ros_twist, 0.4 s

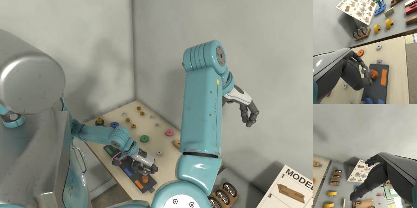R 552 -30 1295, 0 0 -100, 100 0 0, 96, tips 15 -12 123, 21 106 124, 4 106 125. L 367 171 860, 0 0 -100, -96 29 0, 10, tips 18 -29 107, 18 -64 108, 6 -44 62. Base. Camera 261 -415 1670, 19 79 -59, 98 -22 3

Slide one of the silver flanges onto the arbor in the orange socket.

right_twist: {linear: {x: 0.000, y: 0.000, z: 0.000}, angular: {x: 0.00, y: 0.00, z: 0.00}}
right_gripper: {position: 0.096}
right_thumb: {thumb_x: 0.000, thumb_y: 0.000, thumb_z: 0.000}
right_index: {index_x: 0.000, index_y: 0.000, index_z: 0.000}
right_middle: {middle_x: 0.000, middle_y: 0.000, middle_z: 0.000}
left_twist: {linear: {x: -0.001, y: 0.000, z: -0.025}, angular: {x: 0.00, y: 0.00, z: 0.00}}
left_gripper: {position: 0.000}
left_thumb: {thumb_x: 0.000, thumb_y: 0.000, thumb_z: 0.000}
left_index: {index_x: 0.000, index_y: 0.000, index_z: 0.000}
left_middle: {middle_x: 0.000, middle_y: 0.000, middle_z: 0.000}
cmd_vel: {linear: {x: 0.000, y: 0.000}, angular: {z: 0.000}}
